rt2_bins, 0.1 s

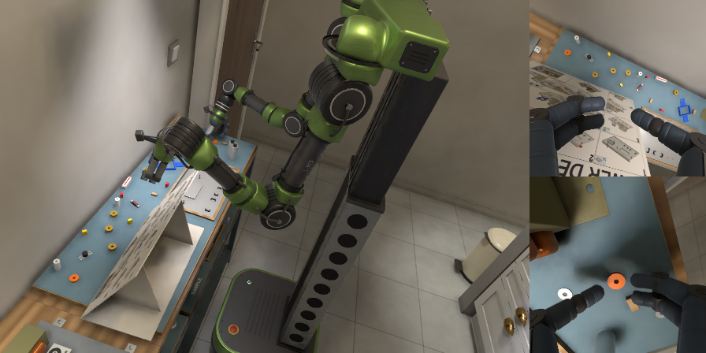R 492 -332 40, -1 -3 -100, -35 -94 4, 30, tips 0 -24 130, 12 22 130, -12 22 130. L 502 291 311, 42 0 -91, 31 -94 14, 29, tips 0 24 129, 12 -22 131, -12 -22 131. Base. Camera 135 1051 1021, 6 -78 -62, -95 -23 21

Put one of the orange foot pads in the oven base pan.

0 128 128 125 128 128 128 195 128 128 128 128 128 128 128 128 128 128 128 128 128 128 128 196 128 128 128 128 128 128 128 128 128 128 128 128
